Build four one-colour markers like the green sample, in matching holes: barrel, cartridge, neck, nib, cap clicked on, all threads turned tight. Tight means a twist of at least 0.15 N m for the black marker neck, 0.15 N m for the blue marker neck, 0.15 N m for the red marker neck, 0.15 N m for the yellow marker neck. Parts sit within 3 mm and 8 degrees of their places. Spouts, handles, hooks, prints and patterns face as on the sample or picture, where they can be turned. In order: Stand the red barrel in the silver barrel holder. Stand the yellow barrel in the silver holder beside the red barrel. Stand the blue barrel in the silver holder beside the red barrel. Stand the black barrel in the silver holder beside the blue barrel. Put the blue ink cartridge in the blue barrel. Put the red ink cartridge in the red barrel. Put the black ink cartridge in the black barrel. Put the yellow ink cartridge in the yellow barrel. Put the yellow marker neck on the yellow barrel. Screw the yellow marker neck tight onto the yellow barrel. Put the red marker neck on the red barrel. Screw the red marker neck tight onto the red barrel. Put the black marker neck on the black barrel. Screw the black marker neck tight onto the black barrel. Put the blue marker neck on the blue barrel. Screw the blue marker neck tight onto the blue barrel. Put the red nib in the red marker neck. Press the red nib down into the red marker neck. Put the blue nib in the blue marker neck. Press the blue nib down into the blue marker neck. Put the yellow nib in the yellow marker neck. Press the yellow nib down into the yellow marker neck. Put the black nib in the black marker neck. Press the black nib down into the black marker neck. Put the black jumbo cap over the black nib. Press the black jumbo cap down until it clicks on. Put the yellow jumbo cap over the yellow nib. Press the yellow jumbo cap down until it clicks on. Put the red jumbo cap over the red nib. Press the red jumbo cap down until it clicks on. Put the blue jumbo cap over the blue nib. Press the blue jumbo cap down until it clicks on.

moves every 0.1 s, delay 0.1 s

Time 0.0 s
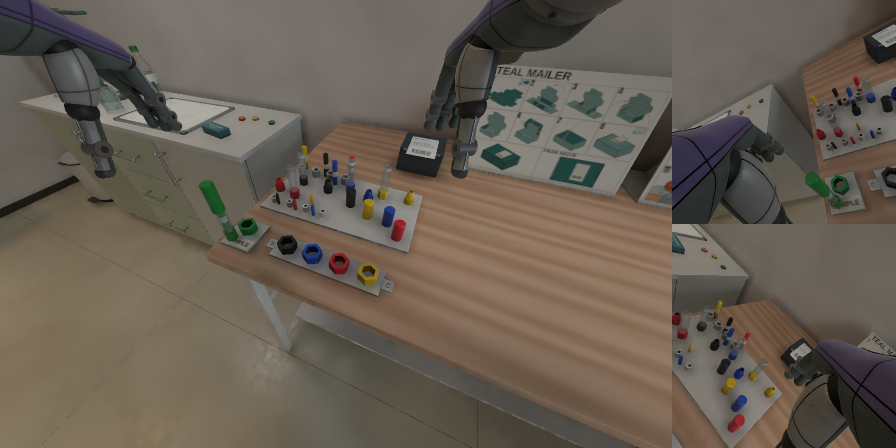C546 R534530315500600500509500600096t515488623i521606624m504606625r487607622e602504269 L442531317500600500491500400096t515512623i521394624m504394625r487393622e382520261 E504546

hold
R500498500 L500498500
R500494500e499500503 L500494500e501499503
R500488499e498498504 L500488499e502496504
R500484500e498493503 L500484500e503491504
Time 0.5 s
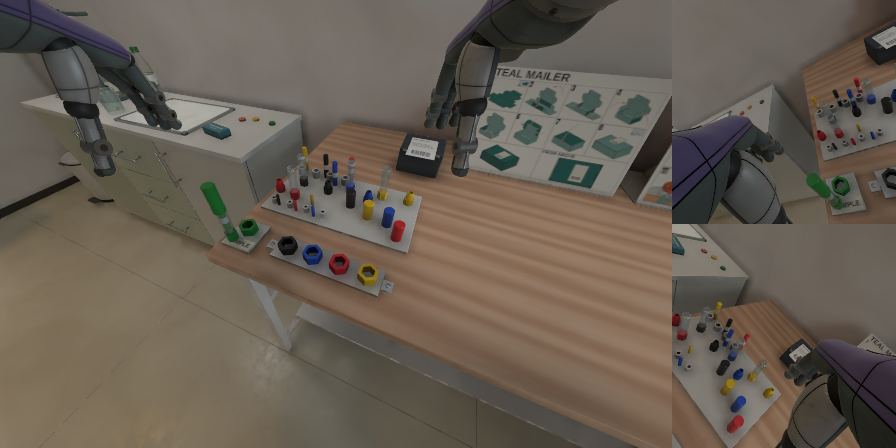C546 R534530315500600500509500600096t515488623i521606624m504606625r487607622e601506270 L442531317500600500491500400096t515512623i521394624m504394625r487393622e382522262 E504546

R500479500e497488502 L500479500e503488505
R500475500501500500500e496485502 L500475500501500500500e505486507
R500476499e497484501 L500476499e504485506
R500477500e498482500 L500477500e503483503
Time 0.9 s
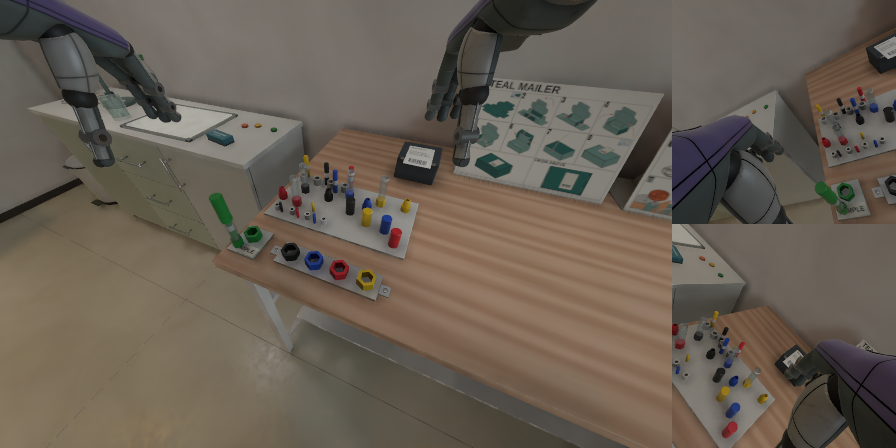C546 R534528316500600501509499600096t515488623i521606624m504606625r487607622e600509272 L442529319500600501491501400096t515512623i521394624m504394625r487393622e384525266 E504546

R500477500e498481499 L500477500e503481503
R500479500e498481499 L500479500e502482502
R500480500e498482499 L500480500e502482501
R500478500e498481499 L500478500e502482501
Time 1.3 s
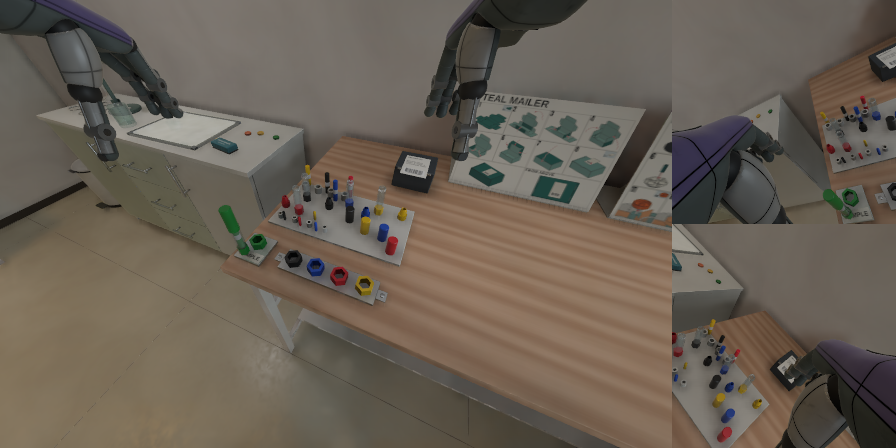C546 R534527318500600501509499600096t515488623i521606624m504606625r487607622e599510274 L442528321500600501491501400096t515512623i521394624m504394625r487393622e386527269 E504546

R500478499e498481498 L500478500e502482501
R500481500e499482498 L500481500e502484500
R500482500e499482498 L500482499e502483499
R500477500501500500500e499479497 L500478500e502480499
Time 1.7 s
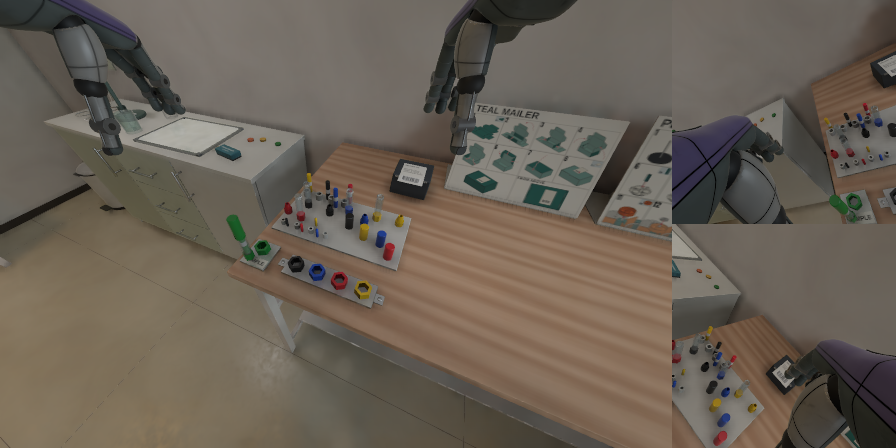C546 R535527321500600501509499600096t515488623i521606624m504606625r487607622e599511276 L442528323500600501491501400096t515512623i521394624m504394625r487393622e387528272 E504546

R500476499e499477496 L500476500e502478499
R500479499e499478495 L500478499e502480498
R500479500e498478495 L500479499e502480497
R500478500e498478494 L500479500e502479497
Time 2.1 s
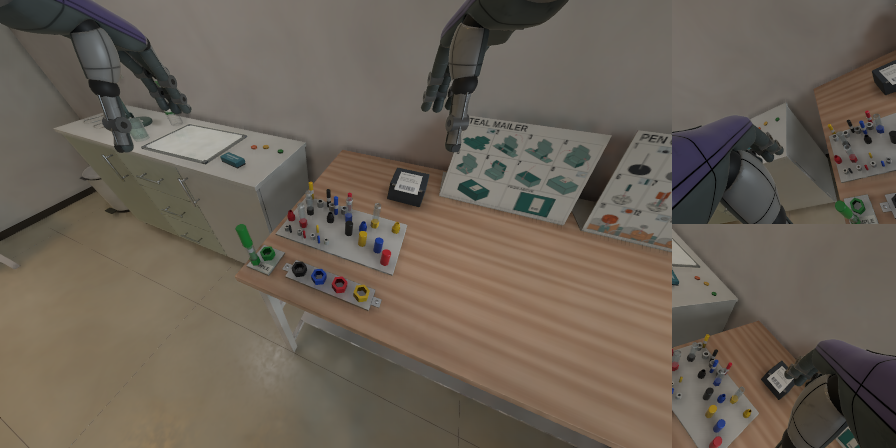C546 R535528324500600502509498600096t515488623i521606624m504606625r487607622e599512277 L442529326500600501491501400096t515512623i521394624m504394625r487393622e388529275 E504546

R500481500e498480494 L500481501e502482497
R500485500e498483494 L500484501e503485497
R500487501500500500500e499483493 L500486501e502484494
R500492502499500500500e499487493 L501492501e502488494
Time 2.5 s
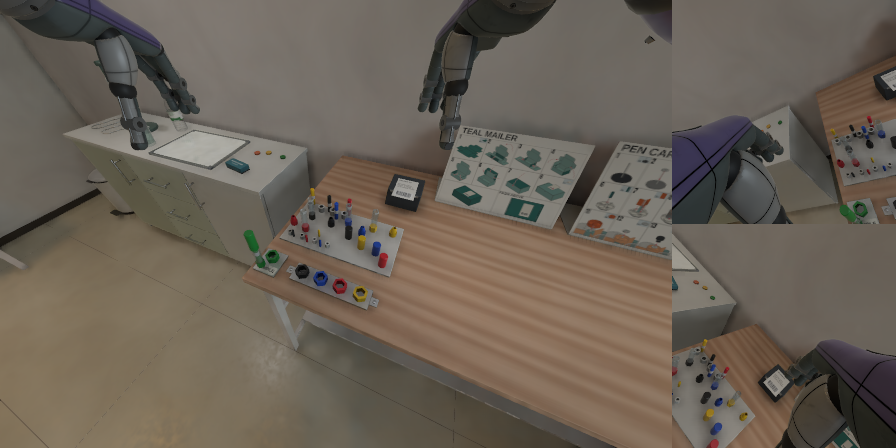C546 R535530329500600502509498600096t515488623i521606624m504606625r487607622e598514280 L443531332500600501491501400096t515512623i521394624m504394625r487393622e390532279 E504546

R500500502 L501500501499500500500e502498498
R500502502499500500500 L500502501e502502501
hold
hold
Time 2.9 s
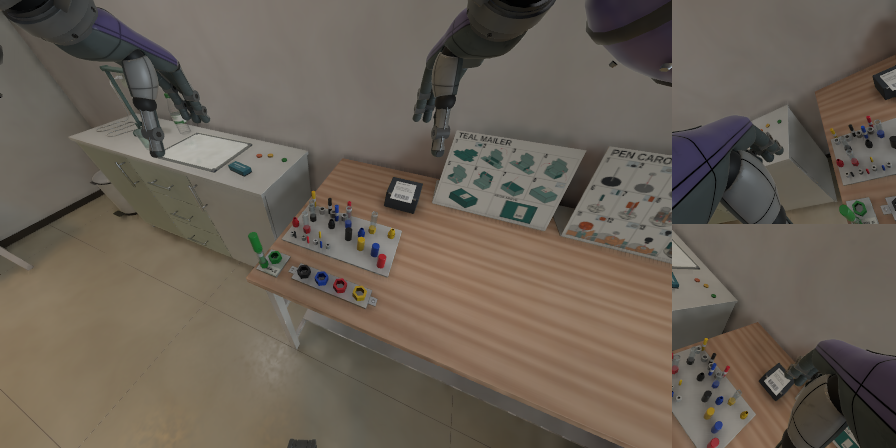C546 R536534333500600499509501600096t515488623i521606624m504606625r487607622e598515281 L443535335500600500491500400096t515512623i521394624m504394625r487393622e391533280 E504546

hold
hold
B500501500
B501503500
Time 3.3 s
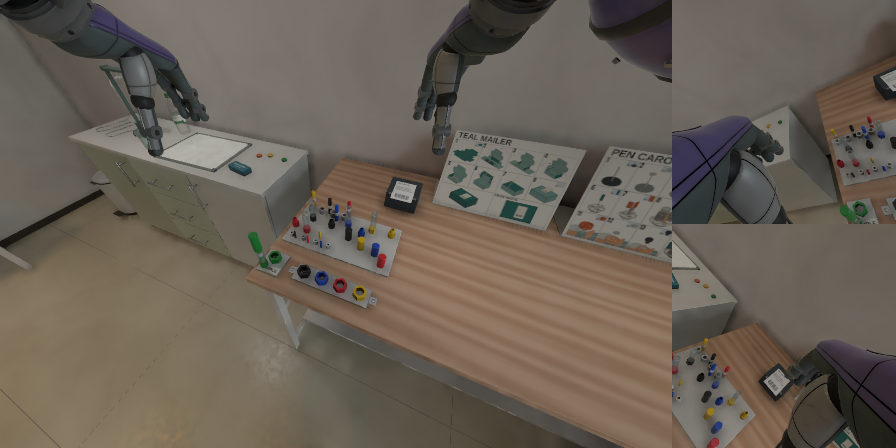C546 R536534332500600500509500600096t515488623i521606624m504606625r487607622e598515281 L443535335500600500491500400096t515512623i521394624m504394625r487393622e391533280 E504546

B503507500
B504510500
B504513500
B505517500
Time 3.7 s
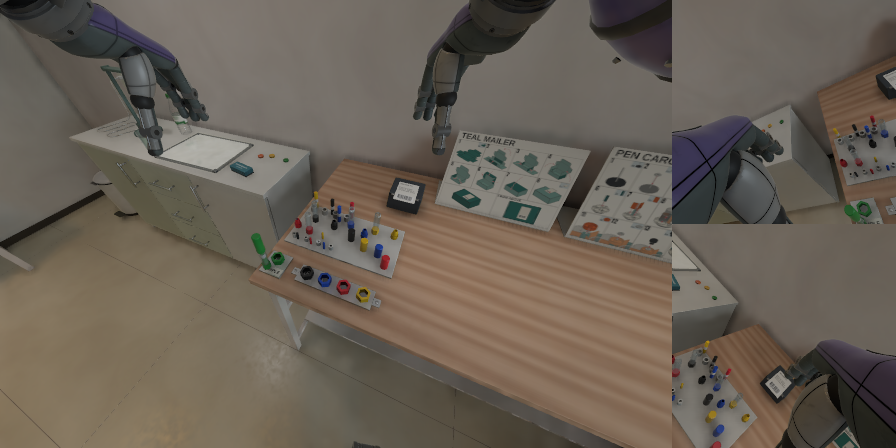C546 R536534332500600500509500600096t515488623i521606624m504606625r487607622e599514281 L443535335500600500491500400096t515512623i521394624m504394625r487393622e391533280 E504546

B507520500
B508521500
B508524500
B509527500
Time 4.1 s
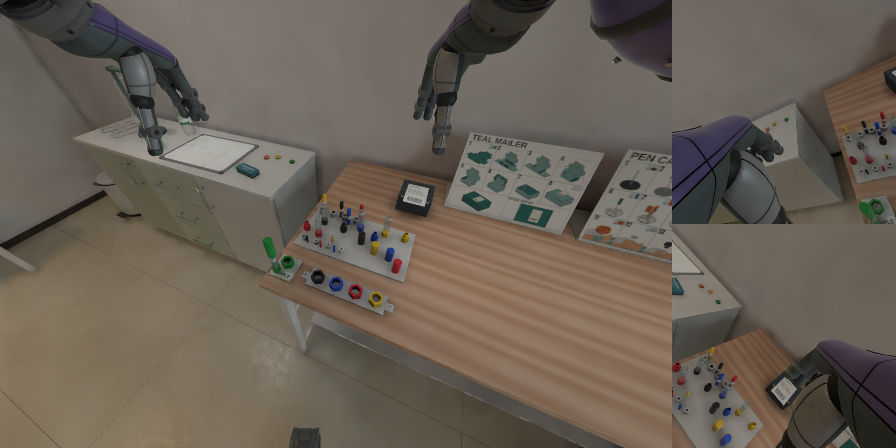C546 R536534332500600500509500600096t515488623i521606624m504606625r487607622e599514280 L443535335500600500491500400096t515512623i521394624m504394625r487393622e392533279 E504546

B510529500
B511531500
L500500501 B511533500
B512534500
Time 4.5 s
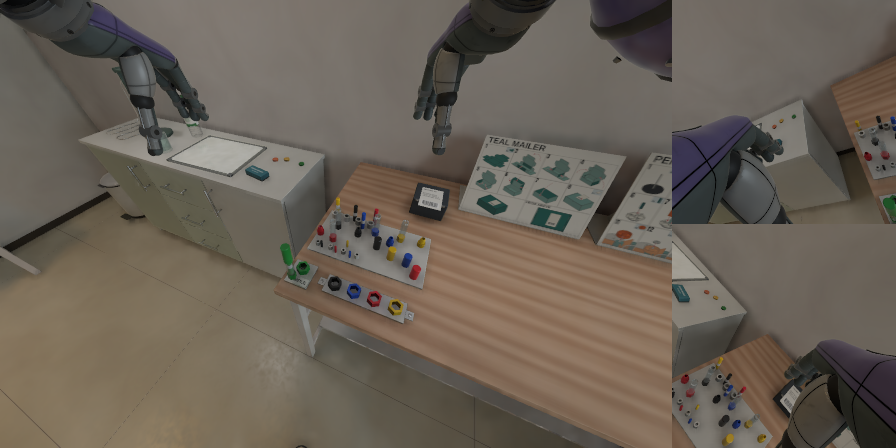C546 R536534332500600500509500600096t515488623i521606624m504606625r487607622e600514280 L443534335500600500491500400096t515512623i521394624m504394625r487393622e392533279 E504546

B512535500
B513537500
B513537500
B513539500
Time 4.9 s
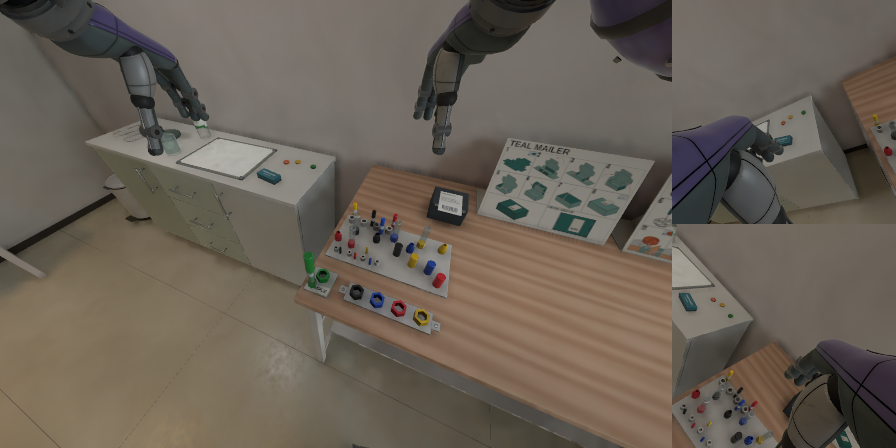C546 R536533332500600500509500600096t515488623i521606624m504606625r487607622e600514280 L443534335500600500491500400096t515512623i521394624m504394625r487393622e393533279 E504546

B513538500
B514539500
B513539500
B513538500
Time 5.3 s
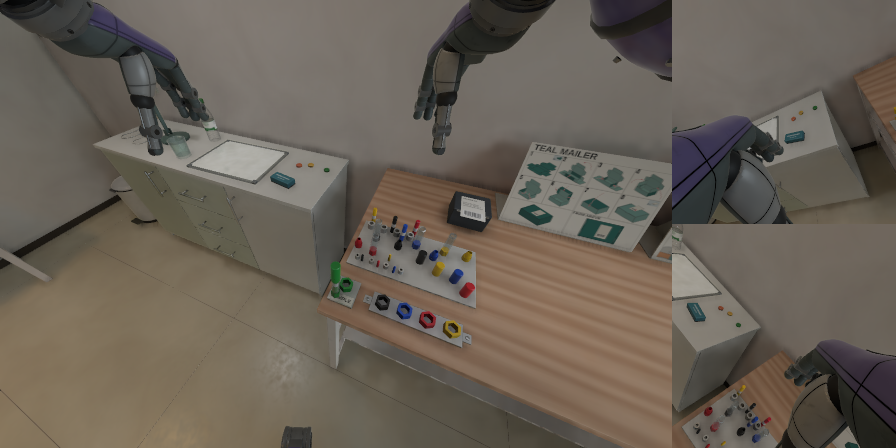C546 R536533332500600500509500600096t515488623i521606624m504606625r487607622e600514280 L443534335500600500491500400096t515512623i521394624m504394625r487393622e393533279 E504546

B513538500
B512536500
B512535500
B512533500
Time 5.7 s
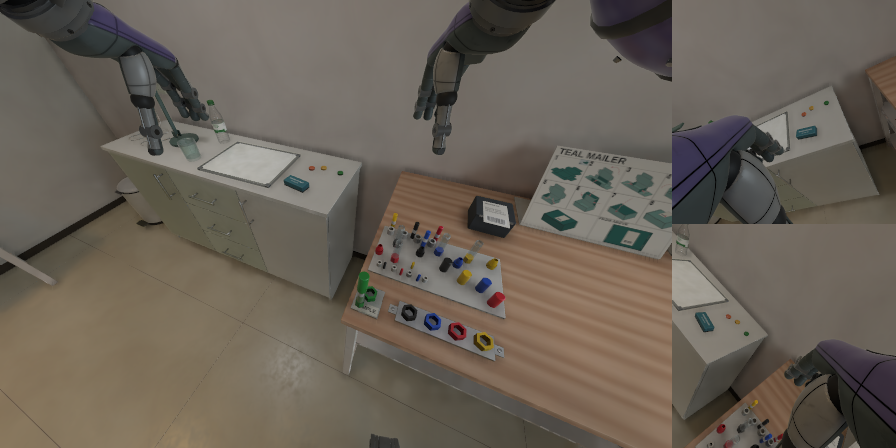C546 R536533332500600500509500600096t515488623i521606624m504606625r487607622e598514281 L443534335500600500491500400096t515512623i521394624m504394625r487393622e391533280 E504546

B511531500
B510530499
B509528499
B509525500
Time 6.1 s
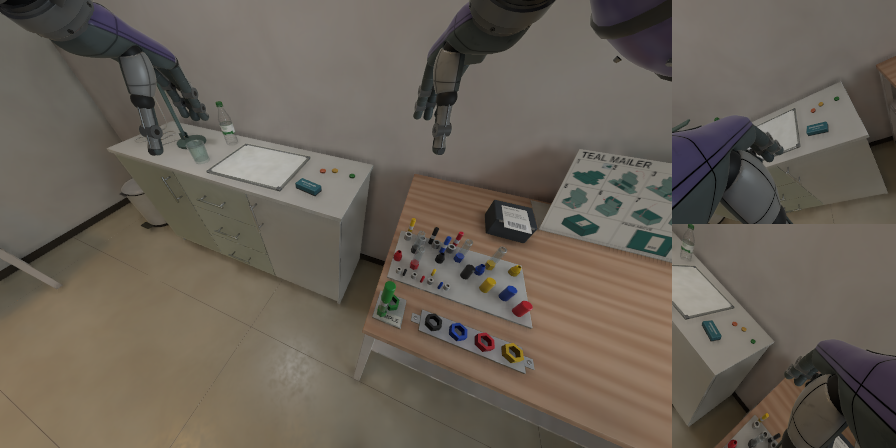C546 R536534332500600500509500600096t515488623i521606624m504606625r487607622e600514280 L443535335500600500491500400096t515512623i521394624m504394625r487393622e392533279 E504546

B508523500
B507520500
B506518500
B505515500
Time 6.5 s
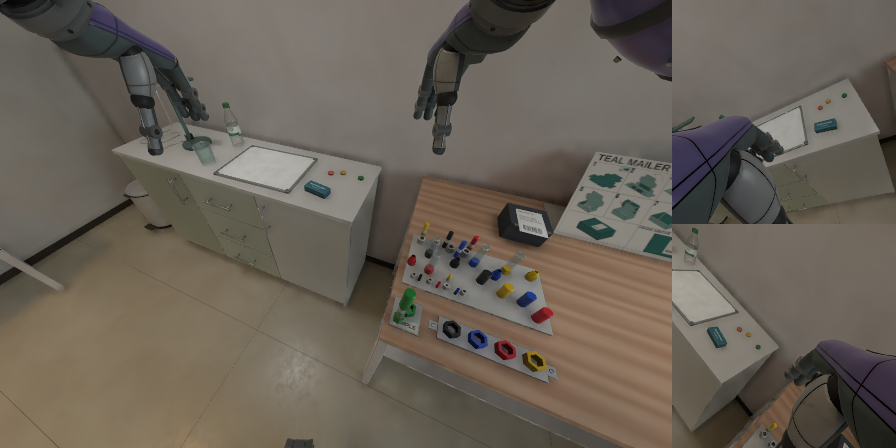C546 R536533332500600500509500600096t515488623i521606624m504606625r487607622e599514280 L443534335500600500491500400096t515512623i521394624m504394625r487393622e392533279 E504546

B504511500
B503508500
B502505500
hold
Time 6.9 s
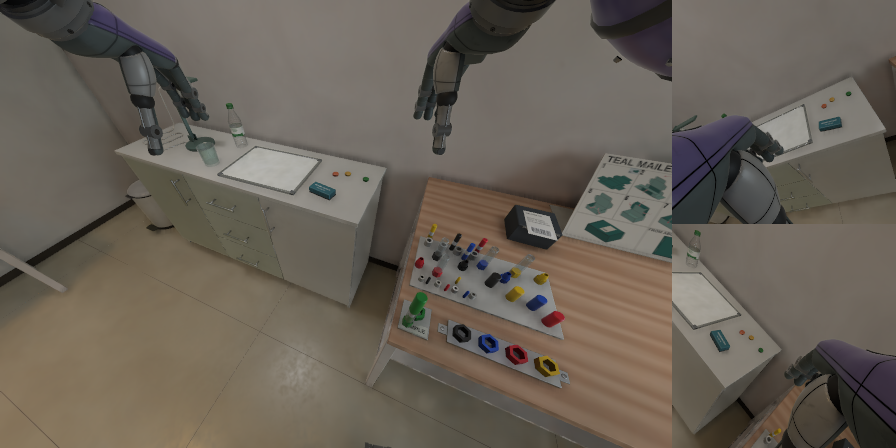C546 R536533332500600500509500600096t515488623i521606624m504606625r487607622e598514281 L443534335500600500491500400096t515512623i521394624m504394625r487393622e391533280 E504546

hold
hold
E492501
E470503
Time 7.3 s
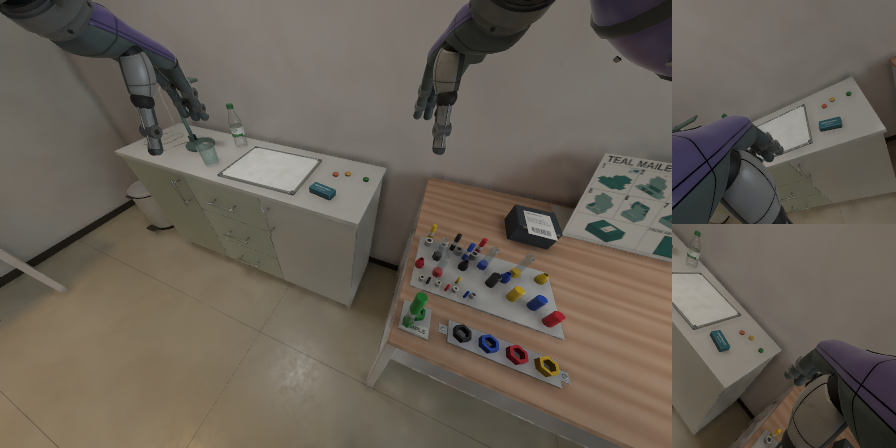C546 R536533332500600500509500600096t515488623i521606624m504606625r487607622e598514281 L443534335500600500491500400096t515512623i521394624m504394625r487393622e391533280 E504546

E437505
E405508
E382510
E372511
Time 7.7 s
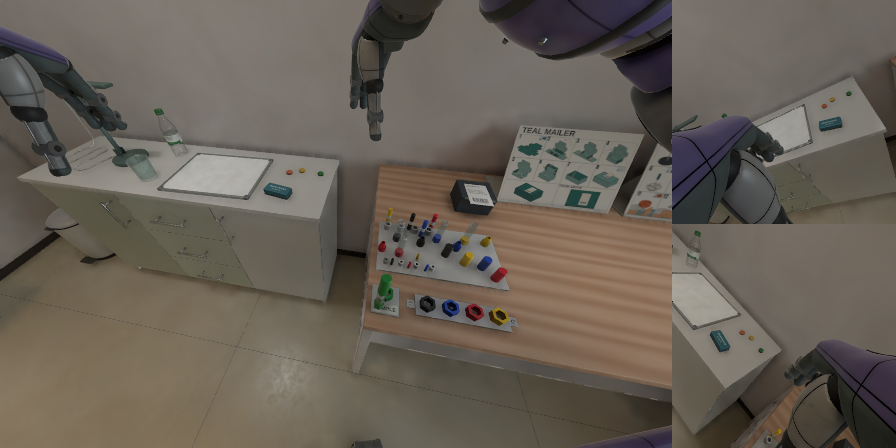C547 R506533338500600500481500598096t515488623i521606624m504606625r487607622e580514307 L416534315500600500520500402096t515512623i521394624m504394625r487393622e381533248 E488547

E379511
E401509
E435506
hold
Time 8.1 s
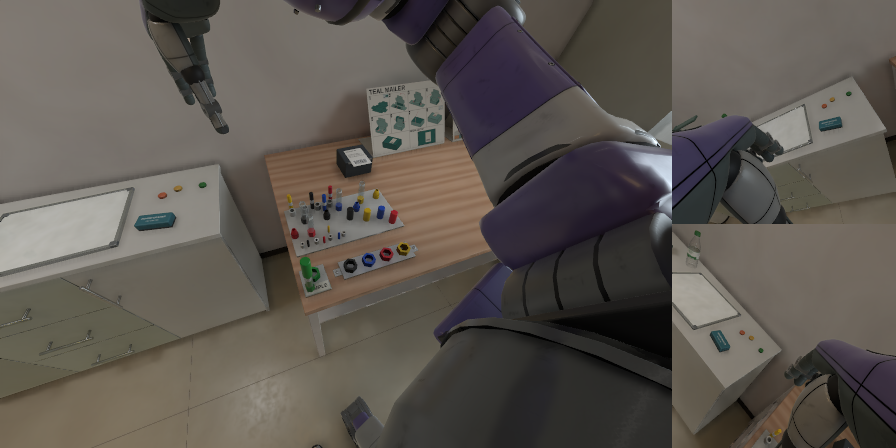C549 R457532330500600500439500579096t515488623i521606624m504606625r487607622e538513334 L387533269500600500561500421096t515512623i521394624m504394625r487393622e386532193 E462549

hold
hold
hold
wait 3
Rm500497500
